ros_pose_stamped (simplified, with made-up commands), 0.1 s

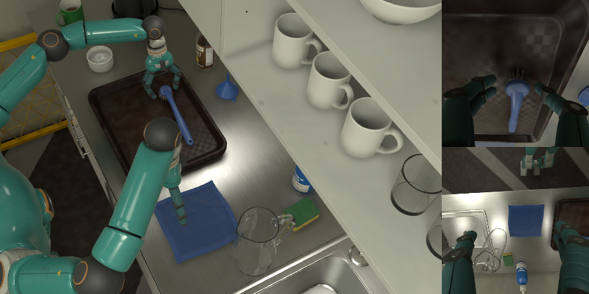R 441 -250 323, 0 0 -100, 0 100 0, 126, tips 0 -75 146, 12 74 147, -12 74 147. L 650 269 53, -1 -21 -98, 100 -4 0, 63, tips 0 41 146, 12 -40 147, -12 -40 147. Camera 224 -848 1422, 29 49 -82, 88 -47 3
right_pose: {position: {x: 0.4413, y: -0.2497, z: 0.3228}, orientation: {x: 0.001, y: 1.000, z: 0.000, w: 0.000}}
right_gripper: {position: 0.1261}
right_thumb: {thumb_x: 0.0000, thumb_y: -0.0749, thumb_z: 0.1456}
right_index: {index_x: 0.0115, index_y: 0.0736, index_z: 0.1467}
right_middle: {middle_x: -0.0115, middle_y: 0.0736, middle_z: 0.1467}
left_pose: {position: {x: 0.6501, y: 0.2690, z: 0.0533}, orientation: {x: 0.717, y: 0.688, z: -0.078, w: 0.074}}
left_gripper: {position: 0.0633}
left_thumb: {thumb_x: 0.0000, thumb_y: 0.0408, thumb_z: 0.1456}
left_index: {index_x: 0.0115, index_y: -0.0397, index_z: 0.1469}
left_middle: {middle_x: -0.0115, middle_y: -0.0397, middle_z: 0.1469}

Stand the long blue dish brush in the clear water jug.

right_pose: {position: {x: 0.4414, y: -0.2498, z: 0.3226}, orientation: {x: 0.001, y: 1.000, z: 0.000, w: 0.000}}
left_pose: {position: {x: 0.6503, y: 0.2691, z: 0.0486}, orientation: {x: 0.717, y: 0.689, z: -0.078, w: 0.074}}
left_gripper: {position: 0.0598}
left_thumb: {thumb_x: 0.0000, thumb_y: 0.0358, thumb_z: 0.1451}
left_index: {index_x: 0.0115, index_y: -0.0356, index_z: 0.1464}
left_middle: {middle_x: -0.0115, middle_y: -0.0356, middle_z: 0.1464}
